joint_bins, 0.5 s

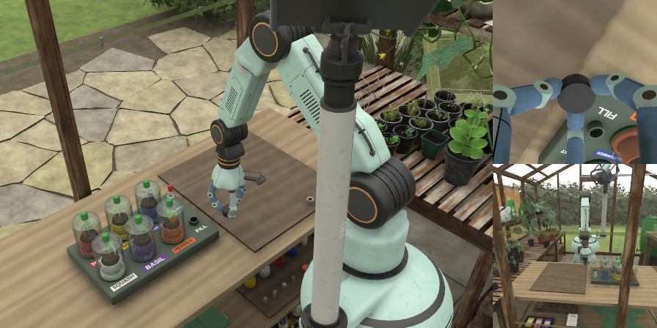R joints -2 37 118 9 23 -97, 414 34 82, -5 6 -100, -2 100 7, 29, tips 0 -21 145, 22 12 146, -19 11 146. Torso joints 320. Base. Camera -423 753 1076, 58 -55 -60, -68 -73 1

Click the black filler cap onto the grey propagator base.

103 143 87 119 150 189 27 128 128 128 128 128 128 128 128 128 128 128 128 128
